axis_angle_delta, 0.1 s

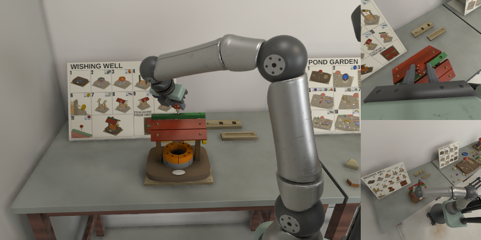R 488 -214 1177, -2 -64 -77, -100 4 0, 29. Camera 71 585 1611, 40 -78 -48, -89 -45 -1

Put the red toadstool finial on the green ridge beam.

position: 0.1 0.1 -0.4; rotation: 0.77 0.64 0.03 0.5; gripper: 1.8
